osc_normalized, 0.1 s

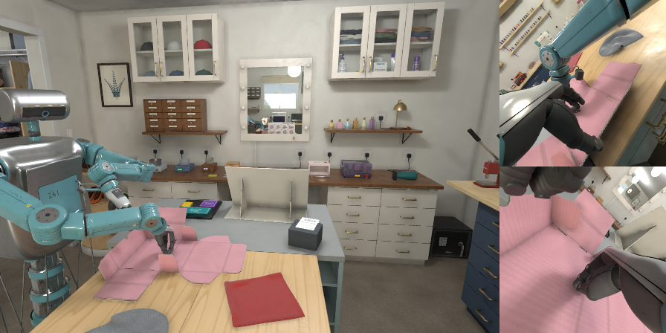R 555 -21 16, 0 1 -100, 12 99 1, 0, tips 12 46 122, 21 46 124, 3 47 123. L 402 -48 133, -2 1 -100, -95 30 2, 76, tips 15 -1 124, 21 -92 125, 4 -92 125. Base. Camera 1005 -979 585, -12 97 -22, 99 12 -1

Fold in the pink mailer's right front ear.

[0.000, 0.000, 0.000, 0.000, 0.000, 0.000, 1.00, 0.000, 0.000, 0.000, 0.000, 0.000, 0.000, 0.000, 0.000, 0.000, 0.000, 0.000, 0.000, 0.000, 0.000, 0.000, -0.58, 0.000, 0.000, 0.000, 0.000, 0.000, 0.000, 0.000, 0.000, 0.000, 0.000, 0.000, 0.000]
